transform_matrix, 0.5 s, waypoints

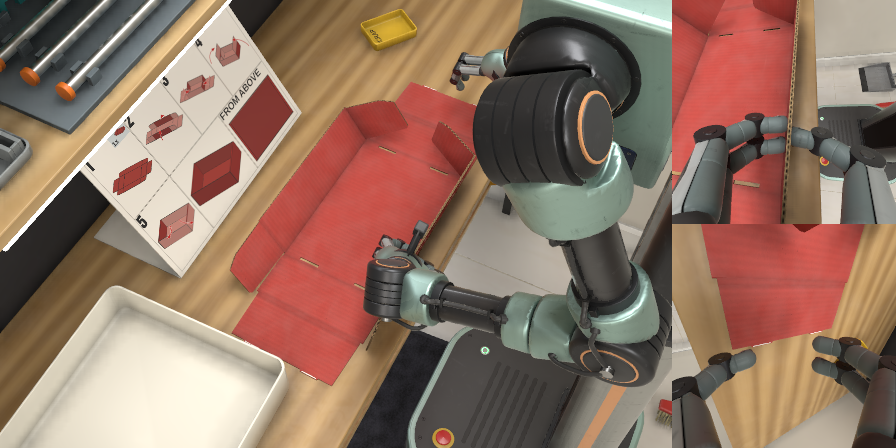R 301 -301 67, 48 -13 -87, 88 9 47, 53, tips 0 -35 133, 12 34 134, -12 35 133. L 260 73 55, 16 -67 -73, -98 -1 -21, 0, tips 0 11 128, 12 -3 129, -12 -4 130. Base. Camera -25 732 1202, 31 -48 -82, -88 -47 -5
right matrix: -0.014 0.877 0.480 0.301 0.987 0.088 -0.132 -0.301 -0.158 0.472 -0.867 0.067; gripper: 0.053; thumb: 0.000 -0.035 0.133; index: 0.012 0.034 0.134; middle: -0.012 0.035 0.133
left matrix: -0.135 -0.977 0.164 0.260 -0.744 -0.009 -0.668 0.073 0.654 -0.212 -0.726 0.055; gripper: 0.000; thumb: 0.000 0.011 0.128; index: 0.012 -0.003 0.129; middle: -0.012 -0.004 0.130
base: 0.000 0.000 0.000

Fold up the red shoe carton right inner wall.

right matrix: -0.014 0.865 0.502 0.288 0.985 0.098 -0.142 -0.303 -0.172 0.492 -0.853 0.023; thumb: 0.000 -0.036 0.132
left matrix: -0.128 -0.979 0.161 0.260 -0.745 -0.012 -0.667 0.072 0.655 -0.206 -0.727 0.048; thumb: 0.000 -0.001 0.120; index: 0.012 0.007 0.123; middle: -0.012 0.009 0.123
